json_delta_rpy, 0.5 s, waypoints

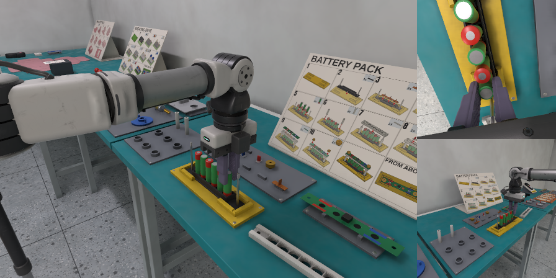R 715 -226 64, 0 0 -100, 96 29 0, 17. Base. Camera 506 -689 409, 30 84 -45, 94 -34 -1

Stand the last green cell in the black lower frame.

{"arm": {"position": {"x": -0.1, "y": 0.1, "z": 0.0}, "rotation": {"roll": -0.3, "pitch": -0.2, "yaw": -0.3}, "grip": 0.27}}
